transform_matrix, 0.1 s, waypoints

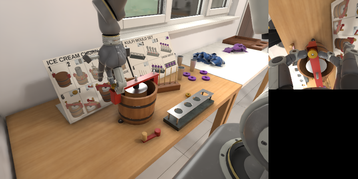R 547 -51 188, 1 0 -100, 97 -26 1, 32, tips 0 -30 157, 30 104 173, 0 25 160, -30 96 175. Camera 102 248 503, 63 -57 -52, -67 -74 -1
matrix: 0.261 0.965 0.007 0.547 0.965 -0.261 0.000 -0.051 0.002 0.007 -1.000 0.188; gripper: 0.032; thumb: 0.000 -0.030 0.157; index: 0.030 0.104 0.173; middle: 0.000 0.025 0.160; ring: -0.030 0.096 0.175

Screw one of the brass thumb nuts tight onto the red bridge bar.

matrix: -0.380 0.925 0.004 0.548 0.925 0.380 -0.003 -0.050 -0.005 0.002 -1.000 0.188; gripper: 0.037; thumb: 0.000 -0.031 0.157; index: 0.030 0.122 0.160; middle: 0.000 0.028 0.160; ring: -0.030 0.119 0.161
